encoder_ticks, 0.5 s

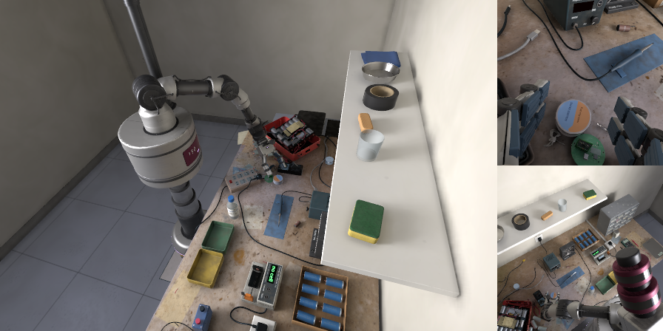R joints -47 99 63 -77 51 -24, 508 225 93, 58 -49 -66, -65 -76 0, 80. Torso joints 328. Camera 780 -834 1179, -27 67 -69, 95 31 -8
1517,3175,2760,1168,2623,1774,80,328

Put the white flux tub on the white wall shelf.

1544,3289,2598,1184,2619,1708,77,328
